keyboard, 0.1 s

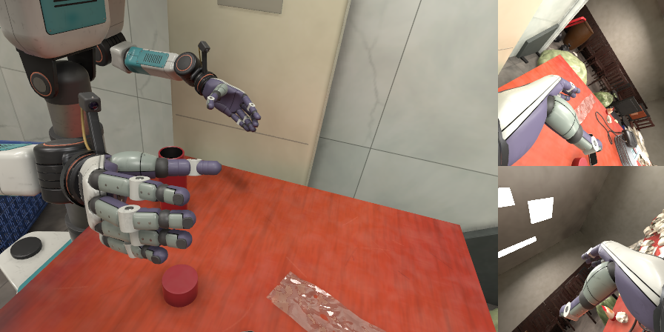R -33 181 239, 99 -13 -7, -12 -33 -94, 93, tips 15 -10 122, 21 103 119, 4 105 123, -13 105 119, -28 101 98. L -6 317 700, 11 9 -99, -95 -29 -13, 93, tips 15 10 122, 21 -103 119, 4 -105 123, -13 -106 119, -28 -102 98. Camera 594, 5 55 83, 100 -9 0

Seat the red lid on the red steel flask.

R> a2 f17 w11 k5 q4 j3 L> a9 f7 i3
